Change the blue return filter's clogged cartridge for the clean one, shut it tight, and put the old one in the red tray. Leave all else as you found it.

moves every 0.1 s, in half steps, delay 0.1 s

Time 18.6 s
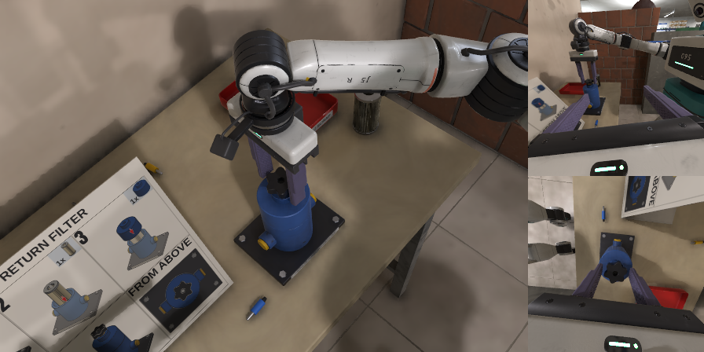C558 R489674349500600500439500579062e562623353 L473648268562520576579489439128e478670170

R500500500500608500500
R500498500500608500500
R498500500500608500500
R500500500500608500500
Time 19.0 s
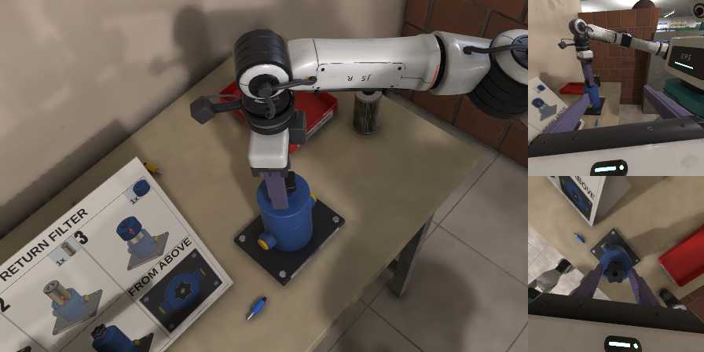C558 R489674349500600500518500598062e562622352 L473648268562520576579489439128e478671170

R500500500500608500500
R500500500500608500500
R500500500500608500500
R500500500500606500500
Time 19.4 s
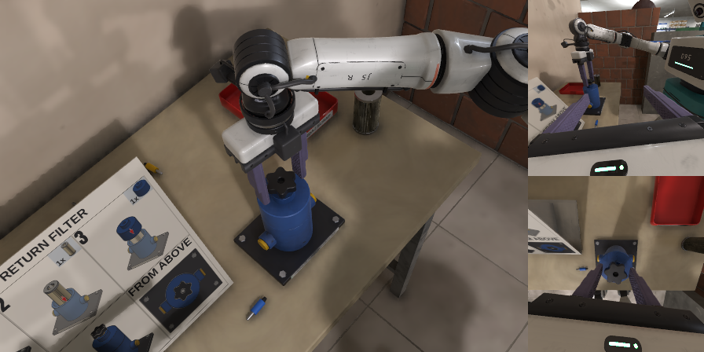C558 R489674349500600500585500552062e562621352 L473648268562520576579489439128e478671170

R500500500500606500500
R500500500500608500500
R500500500500608500500
R500500500500604500500
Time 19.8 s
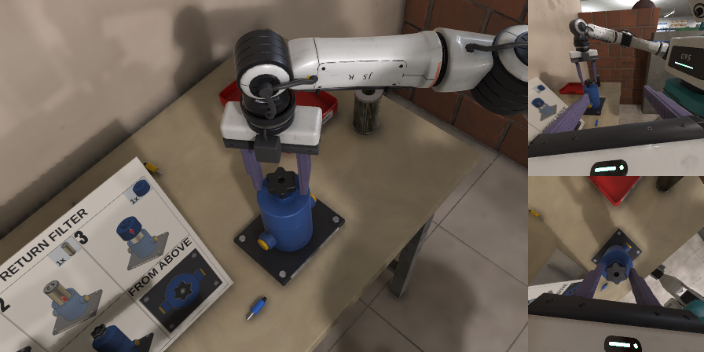C558 R489674349500600500596500473062e563620352 L473648268562520576579489439128e478671170

R500500500500588500500
R502500500500566498500
R502500500500536498500
hold
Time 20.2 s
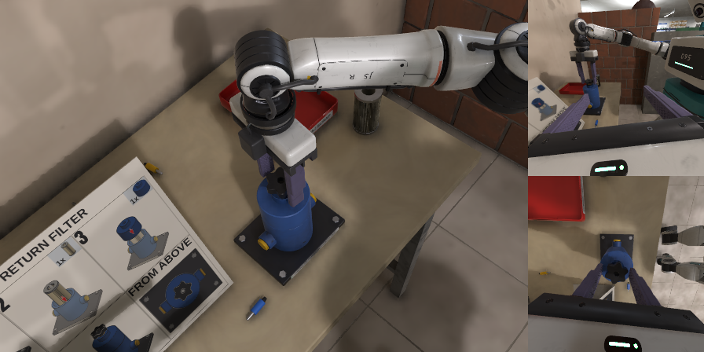C558 R489674349500600500558500419062e563619352 L473648268562520576579489439128e478671170

hold
R500500500500498500460
R498500500500500500460
R500500500500500500460
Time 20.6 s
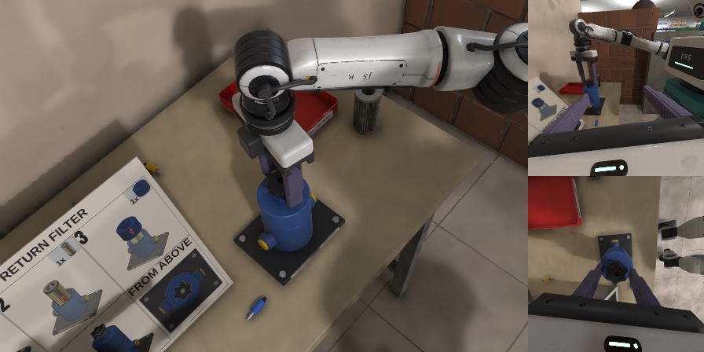C558 R489674349500600500554500416062e563619352 L473648268562520576579489439128e478671170

R500500500500500500460
R500500502500500502490
R500500502500500502490
R500500502500492500490
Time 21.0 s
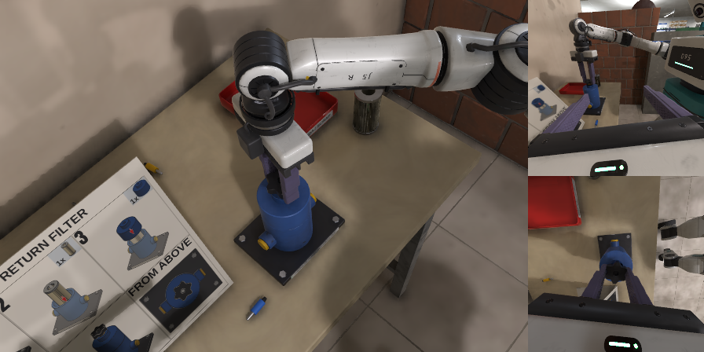C558 R489674349500600500554500416043e563619352 L473648268562520576579489439128e478671170

R500500502500454500500
R500500502500412500500
R500500502500394500500
R500500502500392500500
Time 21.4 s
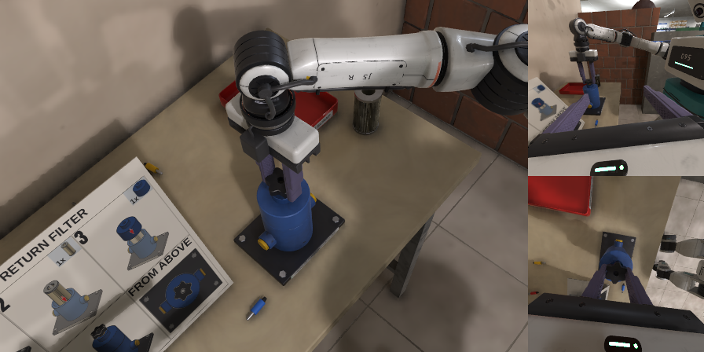C558 R489674349500600500580500440043e562620352 L473648268562520576579489439128e478671170

R500500502500392500500
R500500502500392500500
R500500502500392500500
R500500502500390500500
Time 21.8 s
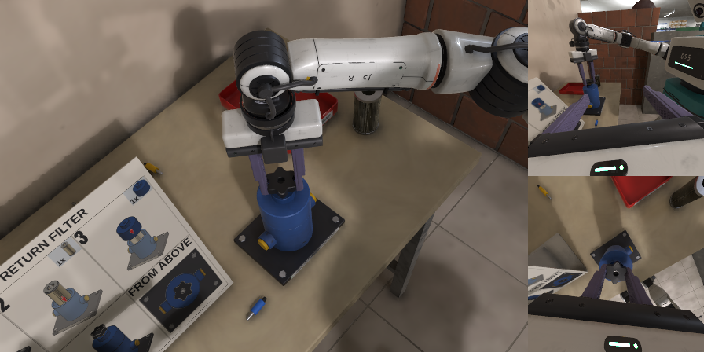C558 R489674349500600500598500518043e562621352 L473648268562520576579489439128e478671170

R500500502500390500500
R500500502500392500500
R500500502500392500500
R500500502500392500500
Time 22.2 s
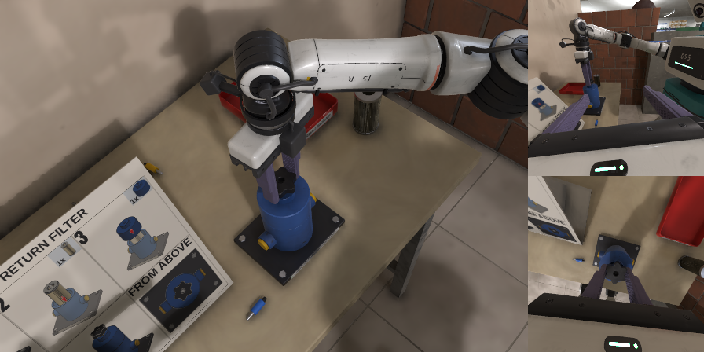C558 R489674349500600500553500585043e562622353 L473648268562520576579489439128e478671170

R500500502500392500500
R500500502500392500500
R500500502500392500500
R500500502500392500500
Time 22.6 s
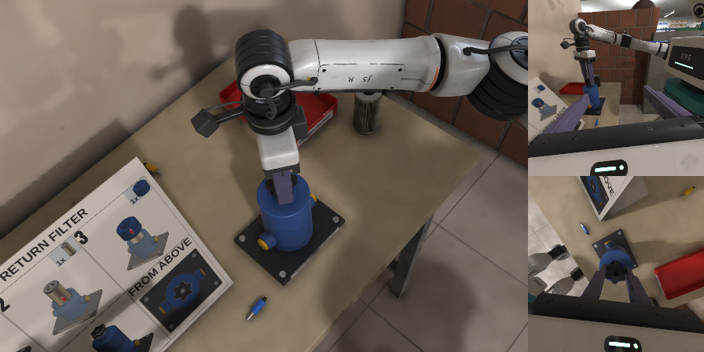C558 R489674349500600500472500596043e562623353 L473648268562520576579489439128e478671170

R500500502500392500500
R500500502500392500500
R500500502500392500500
R500500502500392500500
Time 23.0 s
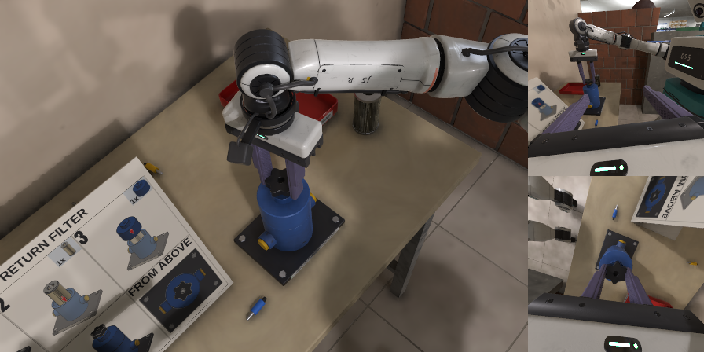C558 R489674349500600500410500544043e562624353 L473648268562520576579489439128e478671170

R500500502500392500500
R500500502500392500500
R500500502500392500500
R500500502500396500500
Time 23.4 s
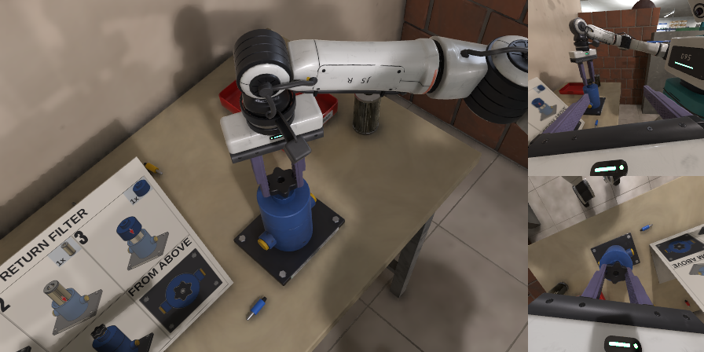C558 R489674349500600500407500463043e561625353 L473648268562520576579489439128e478671170

R500500502500412500500
R500500502500434500519
R500500502500464500500
hold
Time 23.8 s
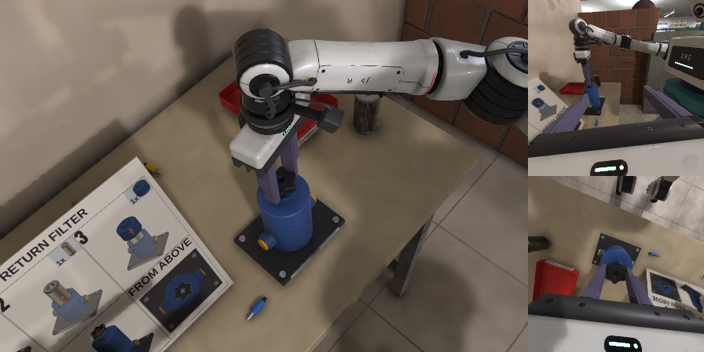C558 R489674349500600500450500413043e561625353 L473648268562520576579489439128e478671170

hold
hold
hold
hold
R500500498500546500500e502492500
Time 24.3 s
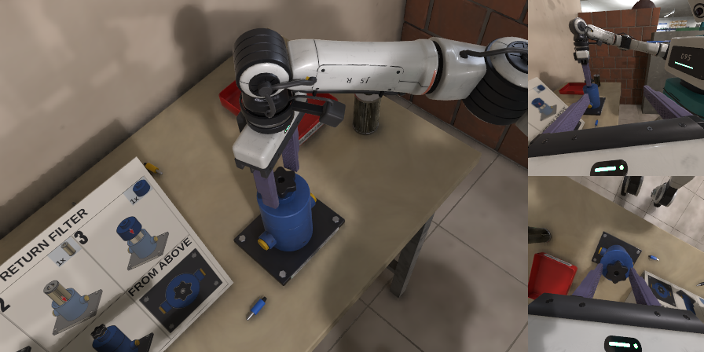C558 R489674349500600500454500411062e561625353 L473648268562520576579489439128e478671170

R500500498500592500500
R500500500500606500500
R500500502500608500500
R500500500500608500500
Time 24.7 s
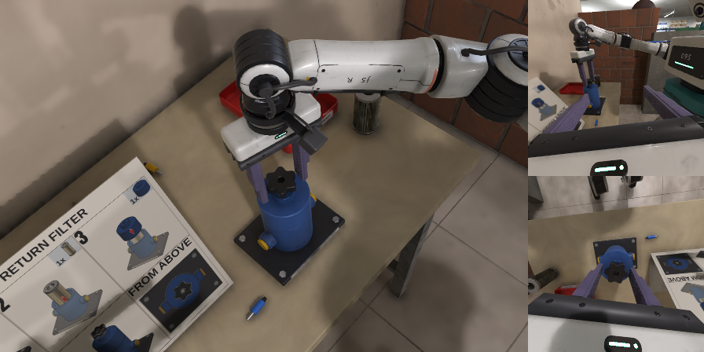C558 R489674349500600500405500467062e562624353 L473648268562520576579489439128e478670170

R500500500500608500500
R500500500500608500500
R500500500500608500500
R500500500500608500500
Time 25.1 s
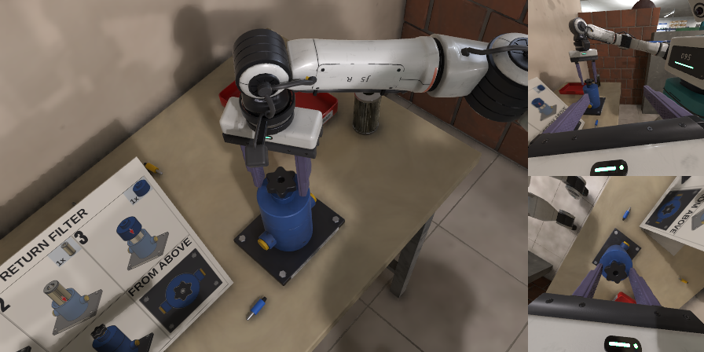C558 R489674349500600500408500539062e562623352 L473648268562520576579489439128e478670170

R500500500500608500500
R500500500500608500500
R500500500500608500500
R500500500500608500500
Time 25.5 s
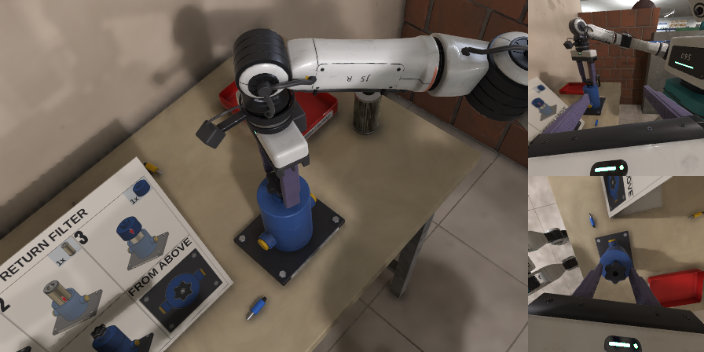C558 R489674349500600500467500594062e562623352 L473648268562520576579489439128e478670170

R500500500500608500500
R500500500502608500500
R500500500502606500500
R500500500500606500500e504488499
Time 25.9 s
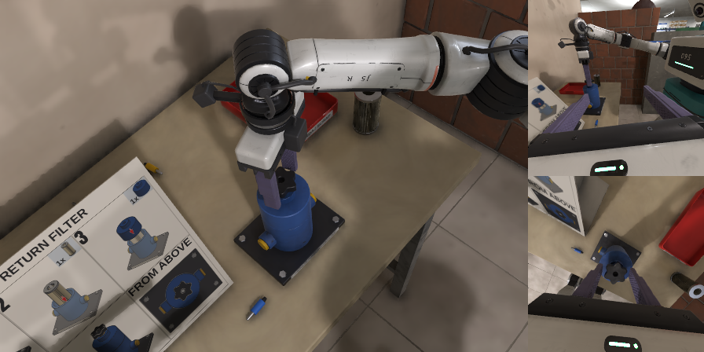C558 R489674349500600500548500588062e562622352 L473648268562520576579489439128e478670170

R500500500500608500500
R500498500500608500500
R500500500500608500500
R500500500500608500500
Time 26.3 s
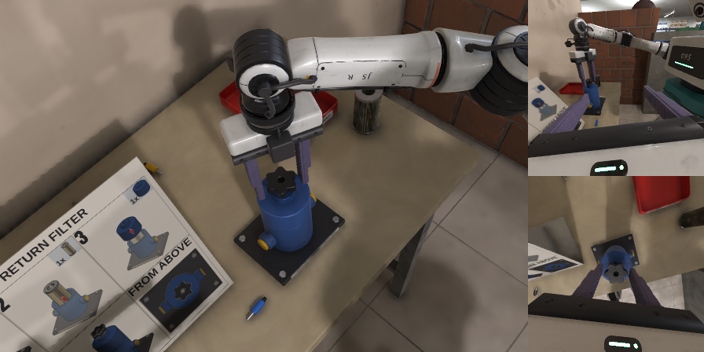C558 R489674349500600500597500524062e562620352 L473648268562520576579489439128e478670170

R500500500500608500500
R500500500500608500500
R500500500500604500500
R500500500500586500500
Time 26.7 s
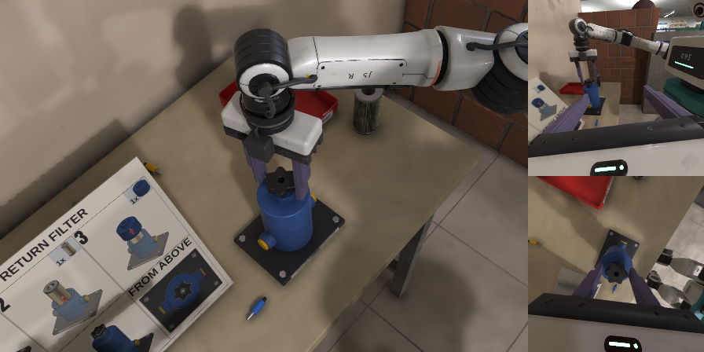C558 R489674349500600500583500444062e563619352 L473648268562520576579489439128e478670170

R500500500500564500500
R500500500500536500500
hold
hold
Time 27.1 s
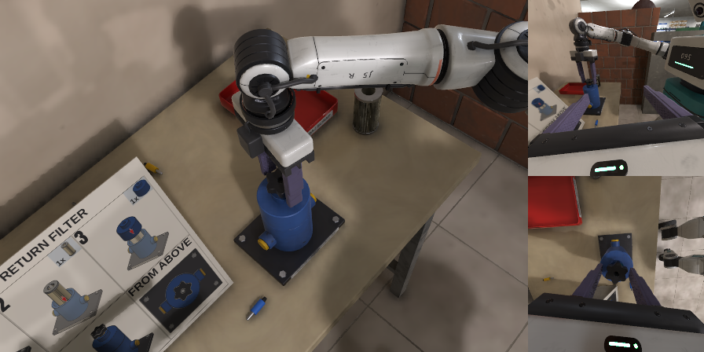C558 R489674349500600500554500416062e563619352 L473648268562520576579489439128e478670170

R500500500500500500460
R500500500500500500460
R500500500500500500460
hold
R500500500500500500460
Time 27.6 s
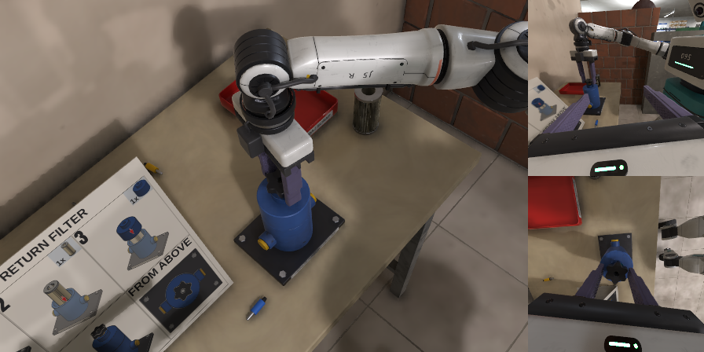C558 R489674349500600500554500416046e563619352 L473648268562520576579489439128e478670170

R500500502500500500490
R500500502500492500490
R500500502500454500490
R500500502500412500500
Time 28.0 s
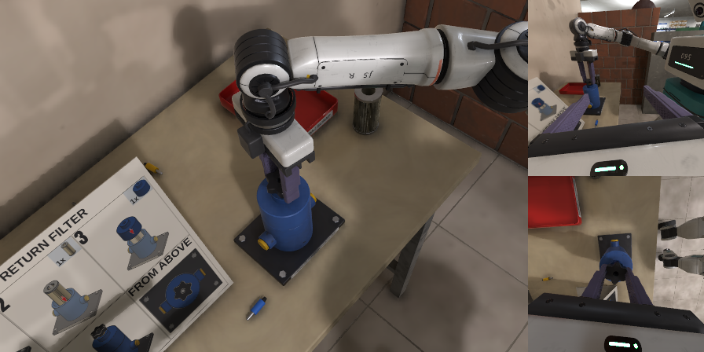C558 R489674349500600500556500417043e563619352 L473648268562520576579489439128e478670170

R500500502500394500500
R500500502500392500500
R500500502500392500500
R500500502500392500500
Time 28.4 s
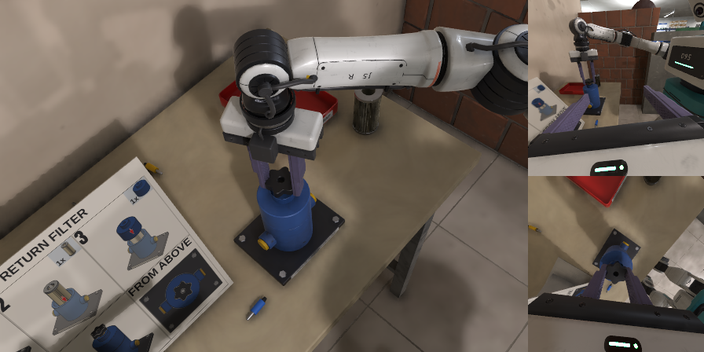C558 R489674349500600500597500477043e562620352 L473648268562520576579489439128e478670170

R500500502500392500500
R500500502500392500500
R500500502500392500500
R500500502500392500500
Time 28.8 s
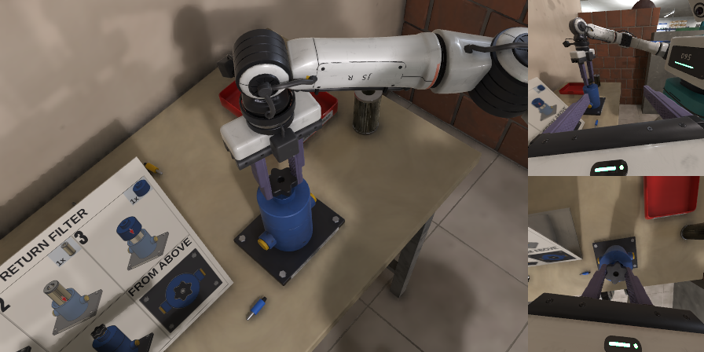C558 R489674349500600500582500557043e562621352 L473648268562520576579489439128e478670170

R500500502500392500500
R500500502500392500500
R500500502500392500500
R500500502500392500500
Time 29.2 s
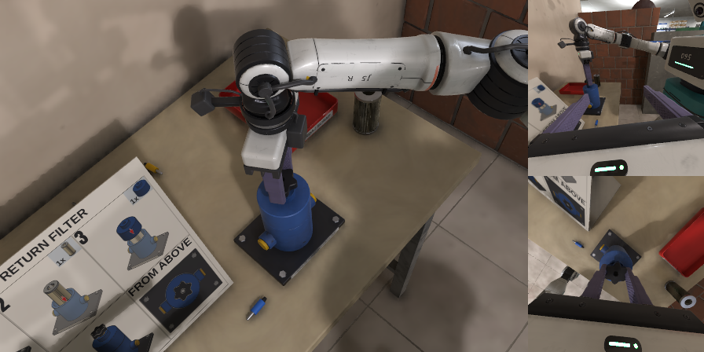C558 R489674349500600500503500600043e562622352 L473648268562520576579489439128e478670170

R500500502500392500500
R500500502500392500500
R500500502500392500500
R500500502500392500500
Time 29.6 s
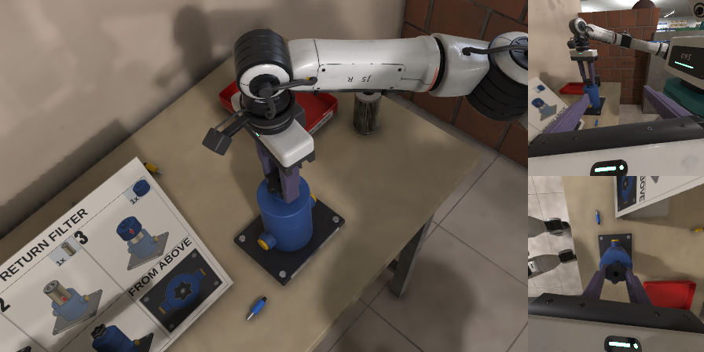C558 R489674349500600500435500576043e562623353 L473648268562520576579489439128e478670170

R500500502500392500500
R500500502500392500500
R500500502500392500500
R500500502500394500500
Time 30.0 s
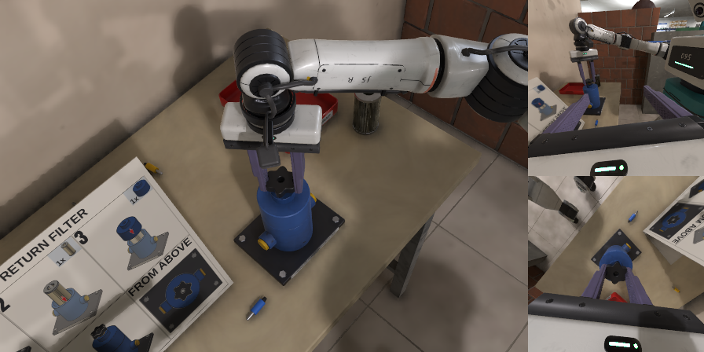C558 R489674349500600500400500503043e562624353 L473648268562520576579489439128e478670170

R500500502500394500500
R500500502500394500500
R500500502500412500500
R500500502500436500519
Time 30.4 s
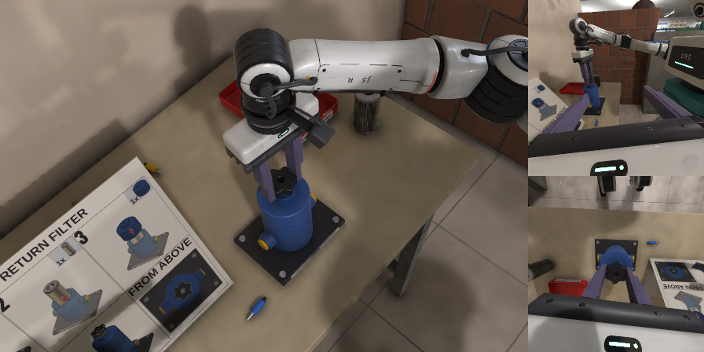C558 R489674349500600500436500423043e562625353 L473648268562520576579489439128e478670170

R500500502500464500500
hold
hold
hold
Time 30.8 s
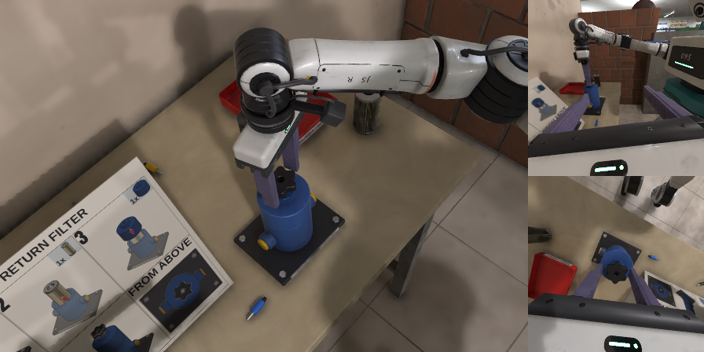C558 R489674349500600500454500411062e562625353 L473648268562520576579489439128e478670170

hold
R500500500500546500500
R500500500500592500500
R500500500500606500500
R500500500500608500500
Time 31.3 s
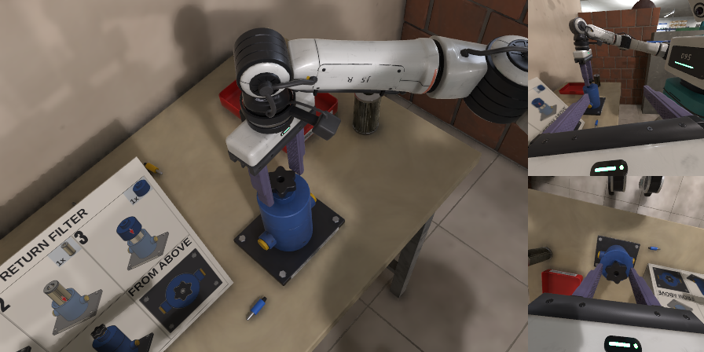C558 R489674349500600500427500432062e562625353 L473648268562520576579489439128e478670170

R500500500500608500500
R498500500500608500500e502492499
R498500500500608500500
R500498500500608500500
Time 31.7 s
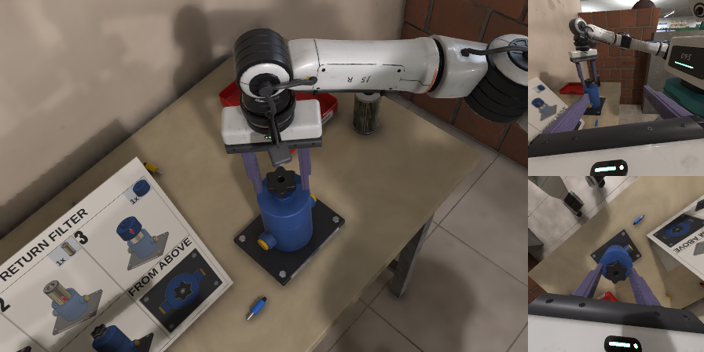C558 R489674349500600500400500509062e562624353 L473648268562520576579489439128e478670170

R500500500500608500500
R500500500500608500500
R500500500500608500500
R500500500500608502500
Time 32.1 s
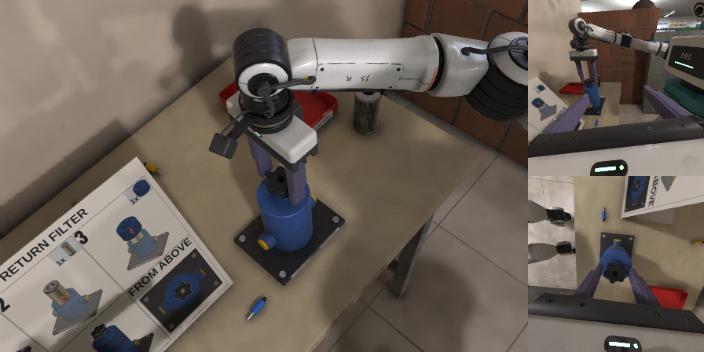C558 R489674349500600500440500580062e561623352 L473648268562520576579489439128e478670170

R500500498500606502500
R500500500500606500500
R500500500500608500500
R500500500500608500500
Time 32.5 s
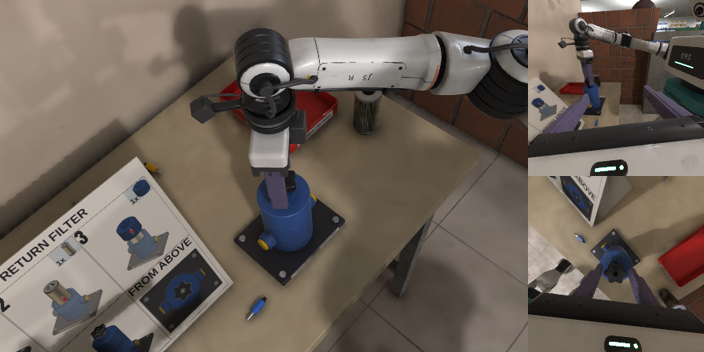C558 R489674349500600500528500596062e562622353 L473648268562520576579489439128e478670170

R500500500500608500500
R500500500500608500500
R500500500500608500500e503486497
R500500500500608500500
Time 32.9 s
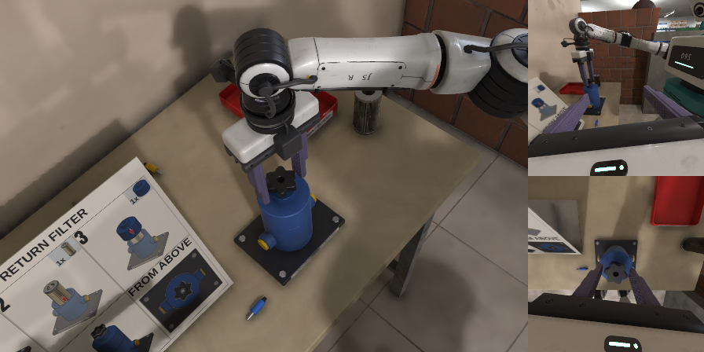C558 R489674349500600500585500553062e562622352 L473648268562520576579489439128e478670170

R500498500500608500500
R500500500500608500500
R500502500500608500500
R500500500500604500500
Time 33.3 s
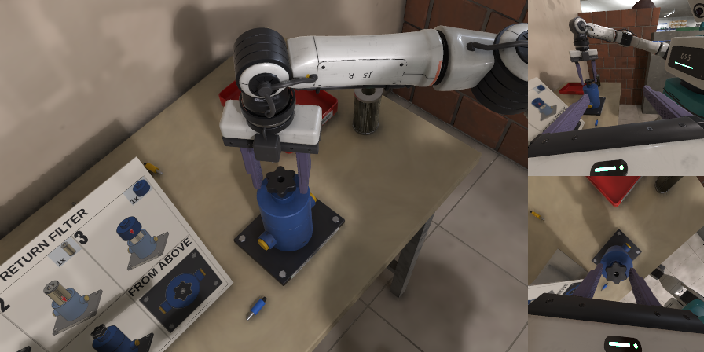C558 R489674349500600500596500472062e563619352 L473648268562520576579489439128e478671170

R500498500500586500500
R500500500500564500500
R500500500500536500500
hold
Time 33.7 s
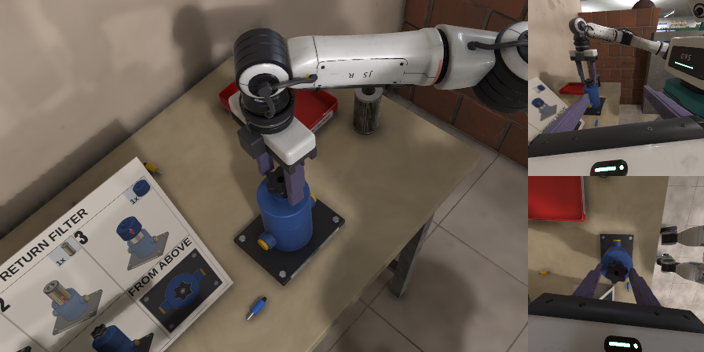C558 R488674349500600500558500419062e563618352 L473648268562520576579489439128e478671170

hold
R500500500498500500460
R500500500498500500460
R502502500500498500460
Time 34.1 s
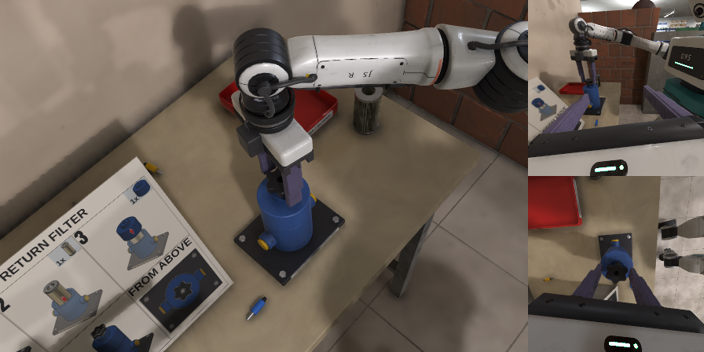C558 R488673349500600500554500416062e563618352 L473648268562520576579489439128e478671170

R502500500500498500460
R500500502502500500490
R500500502502500500490
R500500502500494500490
